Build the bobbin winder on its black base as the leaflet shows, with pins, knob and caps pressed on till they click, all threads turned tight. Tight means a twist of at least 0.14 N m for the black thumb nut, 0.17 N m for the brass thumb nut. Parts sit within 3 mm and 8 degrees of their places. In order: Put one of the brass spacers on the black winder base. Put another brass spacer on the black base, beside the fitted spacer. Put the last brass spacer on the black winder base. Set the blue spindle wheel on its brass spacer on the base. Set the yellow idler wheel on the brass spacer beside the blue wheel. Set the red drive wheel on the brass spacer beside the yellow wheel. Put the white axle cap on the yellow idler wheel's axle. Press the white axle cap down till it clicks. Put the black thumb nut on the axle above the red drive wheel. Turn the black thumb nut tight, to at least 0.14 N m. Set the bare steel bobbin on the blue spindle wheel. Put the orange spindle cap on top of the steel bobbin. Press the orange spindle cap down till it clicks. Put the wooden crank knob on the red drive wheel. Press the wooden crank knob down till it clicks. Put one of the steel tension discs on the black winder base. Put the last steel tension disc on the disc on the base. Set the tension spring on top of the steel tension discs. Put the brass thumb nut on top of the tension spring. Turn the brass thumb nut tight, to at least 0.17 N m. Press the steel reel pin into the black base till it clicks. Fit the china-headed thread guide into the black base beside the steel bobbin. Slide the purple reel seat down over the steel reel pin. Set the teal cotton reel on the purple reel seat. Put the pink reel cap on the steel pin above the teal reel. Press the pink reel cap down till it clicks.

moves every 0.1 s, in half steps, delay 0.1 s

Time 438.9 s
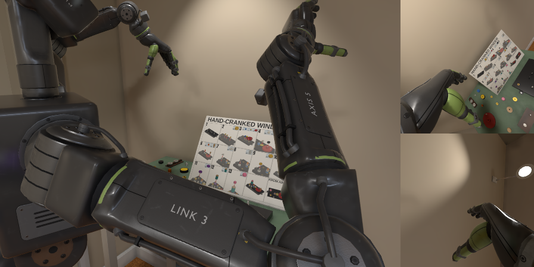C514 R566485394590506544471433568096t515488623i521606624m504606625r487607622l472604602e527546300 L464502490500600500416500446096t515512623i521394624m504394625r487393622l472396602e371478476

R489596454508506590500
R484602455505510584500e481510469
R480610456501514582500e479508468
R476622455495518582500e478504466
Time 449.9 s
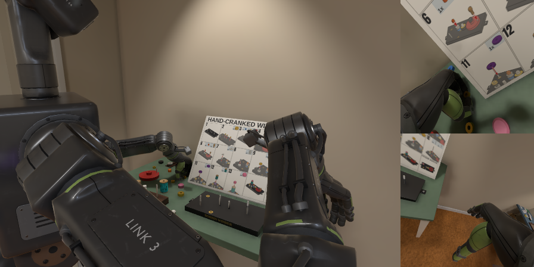C514 R553574359500600500584500554096t515488623i521606624m504606625r487607622l472604602e510546276 L481617509500600500444500417006t517469606i518439608m506457574r490460566l478461559e390578488

Lt500497500i500505500
Lt500501500i500501500
Lt501499498i501502498m500500498r500500498l501499499
Lt501497498m500500497r500500497l501500497
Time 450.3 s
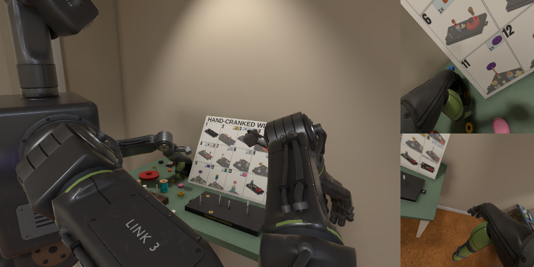C514 R553574359500600500584500554096t515488623i521606624m504606625r487607622l472604602e510546276 L481617509500600500444500417005t517469607i518441608m506457574r490460566l478461559e390578488

Lt501495498i501503498m500500497
Lt500497499i500503499m500500497r500500497l501500497
Lm500500497r500500497
Lm500500497l500500498
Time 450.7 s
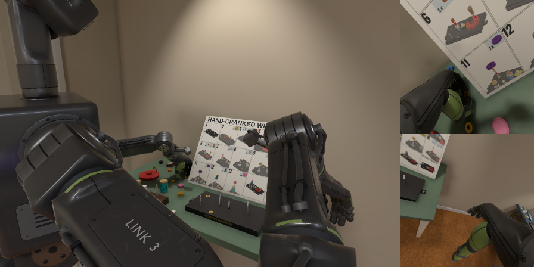C514 R553574359500600500584500554096t515488623i521606624m504606625r487607622l472604602e510546276 L481617509500600499444500417003t518467606i519441607m507456571r490460562l479461556e390578487

Lm500500497r500500497l500500498
L497488500
L497472500m500500497r500499498l500499498
L490456485
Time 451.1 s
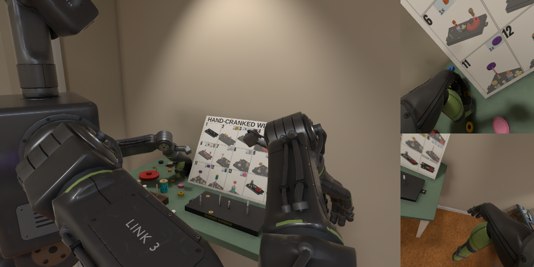C514 R553574359500600500584500554096t515488623i521606624m504606625r487607622l472604602e510546276 L481615509500600499444500417003t518467606i518441607m507456567r490460559l479461554e390578488

L475450463500504500500
L468458437501508501500m500499499r499499499l500499499
L468472416503510500500
L497484406500510500500
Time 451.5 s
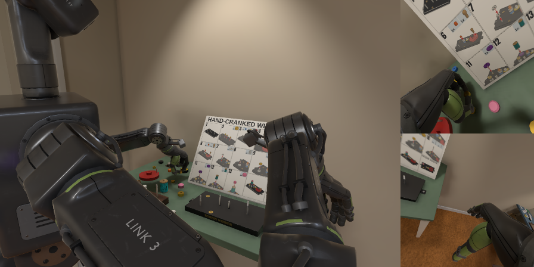C514 R553574359500600500584500554096t515488623i521606624m504606625r487607622l472604602e510546276 L476607500500600501441500419004t518467606i518441607m507456565r490459558l478459552e387576489

L535488410500510500500
L562488413499510501500
L570488416499510501500
L570488416500510500500e596520473
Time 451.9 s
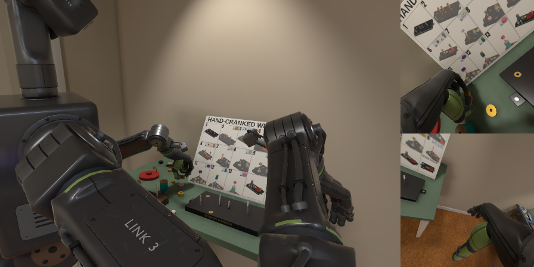C514 R553574359500600500584500554096t515488623i521606624m504606625r487607622l472604602e510546276 L484604480500600500435500424004t518467606i518441607m507455565r490458558l478459552e397581485

L569486418500510500500e594512470
L567486419500510500500e591510464
L566488417499510499500e590506460
L566488417499508499500e586502455
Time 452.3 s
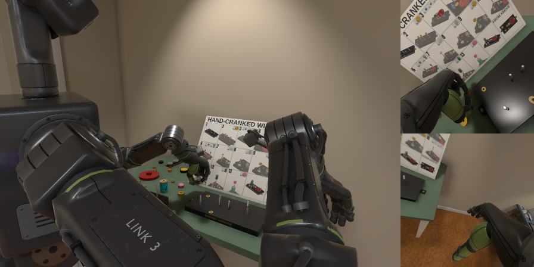C514 R553574359500600500584500554096t515488623i521606624m504606625r487607622l472604602e510546276 L500602462500600501430500429004t518467606i518441607m507455565r490458558l478459552e418585478

L567486419500508500500e585496451
L558488430500508500500e571492456
L544492444499508499500
L526494466
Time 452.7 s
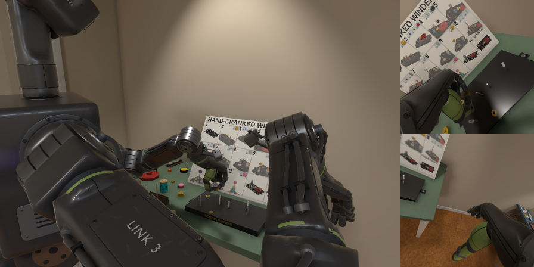C514 R553574359500600500584500554096t515488623i521606624m504606625r487607622l472604602e510546276 L513599446499600501426500433004t518467606i518441607m507455565r490458558l478459552e435584469

L508496488
hold
hold
hold
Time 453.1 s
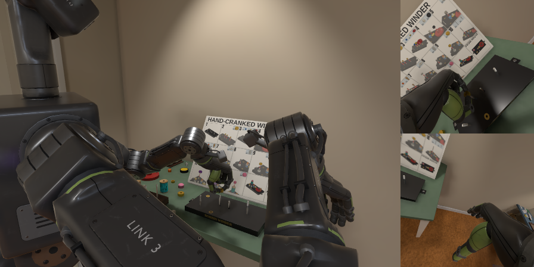C514 R553574359500600500584500554096t515488623i521606624m504606625r487607622l472604602e510546276 L516599443500600500425500434004t518467606i518441607m507455565r490458558l478459552e439584466

hold
hold
L496498501
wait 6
L499500501
L496504501
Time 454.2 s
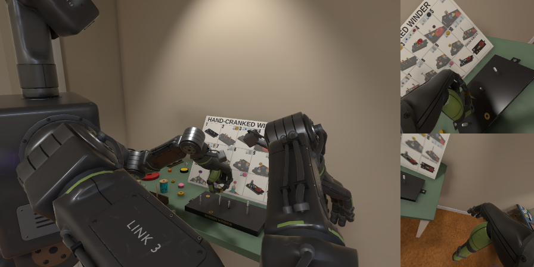C514 R553574359500600500584500554096t515488623i521606624m504606625r487607622l472604602e510546276 L516599443500600500425500434004t518467606i518441607m507455565r490458558l478459552e439584466

L496508501
L496508501
L496508501
L497508500
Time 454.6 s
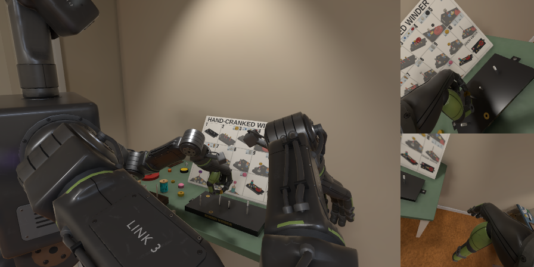C514 R553574359500600500584500554096t515488623i521606624m504606625r487607622l472604602e510546276 L515601443500600500425500434004t518467606i518441607m507455565r490458558l478459552e438584466

L499506501
L499506501t499499499i501505498r500499499
L496506501
L496508501
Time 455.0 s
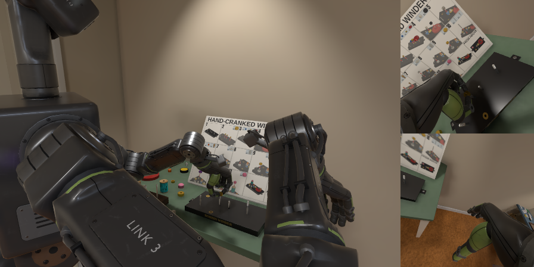C514 R553574359500600500584500554096t515488623i521606624m504606625r487607622l472604602e510546276 L515603443500600500425500434004t518467606i518441607m507455565r490458558l478459552e437585466

L499508501
L499508501
L497508500
L497508500
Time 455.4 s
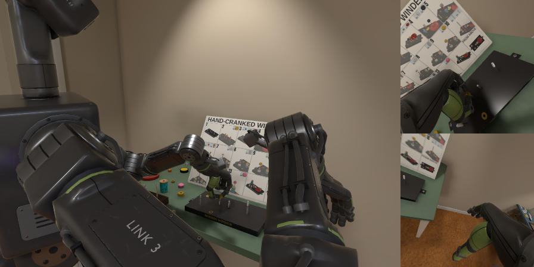C514 R553574359500600500584500554096t515488623i521606624m504606625r487607622l472604602e510546276 L515605443500600500425500434004t517467606i518441608m507455565r490458557l478459552e436586466

L497510500
L497510500
L499508501
L499508501
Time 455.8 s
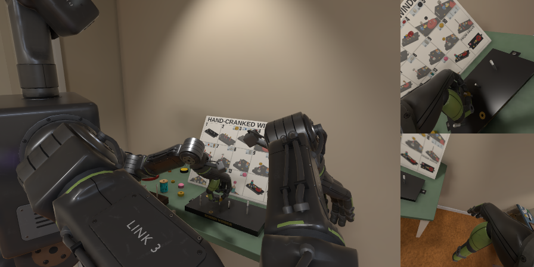C514 R553574359500600500584500554096t515488623i521606624m504606625r487607622l472604602e510546276 L515607443500600500425500434004t517467606i518441608m507455565r490458557l478459552e435587465

L499508501
L496510501
L496510501
L497508500
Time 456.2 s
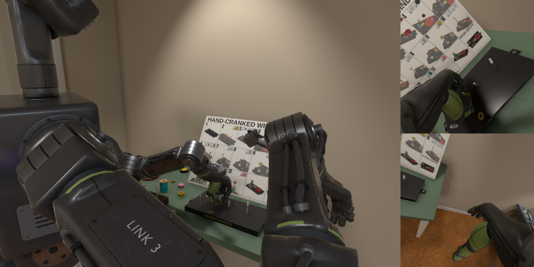C514 R553574359500600500584500554096t515488623i521606624m504606625r487607622l472604602e510546276 L515610443500600500425500434004t517467606i518441608m507455565r490458557l478459552e434588465

L497508500
L497508500
L499508501
L499508501
